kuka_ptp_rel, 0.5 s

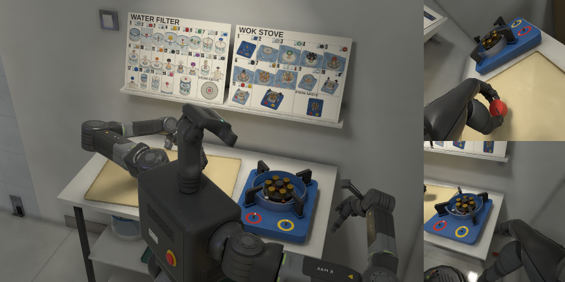R joints 81 52 -76 97 -76 60 -163, 477 -136 200, -35 36 -87, 83 55 -11, 96, tips 15 -12 123, 21 106 124, 4 106 125, -13 107 122, -28 104 102. L joints 109 105 -120 104 110 -50 -50, 325 481 86, 0 0 -100, -78 62 0, 29, tips 15 -25 124, 24 -68 126, 6 -69 125, -10 -42 56, -22 -41 51. Torso joints 299. Base. Camera -543 -887 1309, 48 68 -56, 82 -57 0

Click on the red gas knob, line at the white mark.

R: PTP_REL {A1 -0.17, A2 -0.03, A3 -0.06, A4 -0.06, A5 -0.04, A6 -0.13, A7 -0.10}
L: PTP_REL {A1 2.60, A2 -6.81, A3 -0.68, A4 2.45, A5 5.40, A6 -7.39, A7 -10.59}
L: GRIP(14.3)
SET_torso({t1 1.3})
